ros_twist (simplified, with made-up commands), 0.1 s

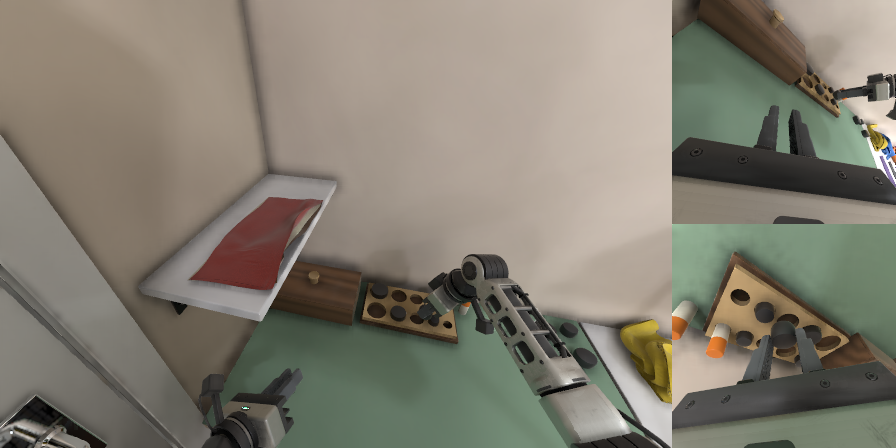R 539 -230 77, 29 23 -93, -59 81 1, 31. L 371 86 92, 81 -45 -37, -24 -84 49, 15. Base. Head 0 34. Camera 129 0 614, 83 0 -56, 0 -100 0

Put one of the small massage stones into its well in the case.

right_twist: {linear: {x: 0.016, y: 0.035, z: -0.066}, angular: {x: 0.00, y: 0.03, z: 0.01}}
right_gripper: {position: 0.026}
left_twist: {linear: {x: 0.000, y: 0.000, z: 0.000}, angular: {x: 0.00, y: 0.00, z: 0.00}}
left_gripper: {position: 0.015}
cmd_vel: {linear: {x: 0.000, y: 0.000}, angular: {z: 0.00}}
head: {pan: 0.00, tilt: 0.00}
